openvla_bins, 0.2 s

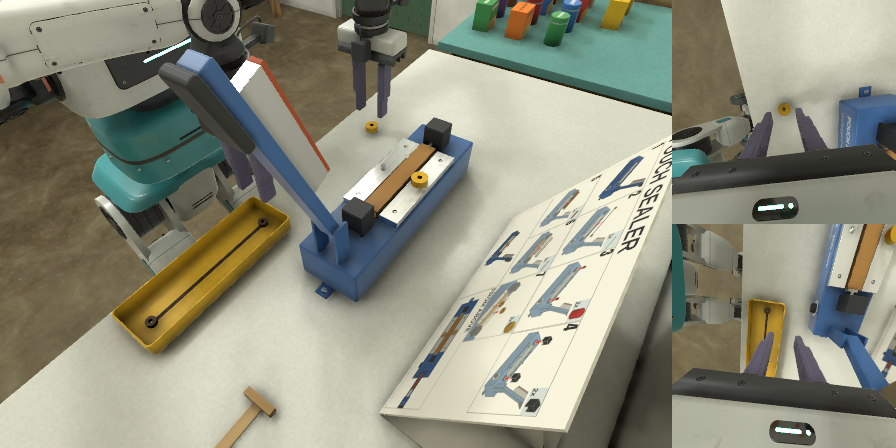R -121 -58 636, 6 66 75, 79 43 -44, 38. L 76 -252 910, 6 66 75, 79 42 -44, 43. Camera 1385, -6 -66 -75

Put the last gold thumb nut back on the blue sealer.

128 128 128 128 128 128 76 128 130 130 128 128 128 86
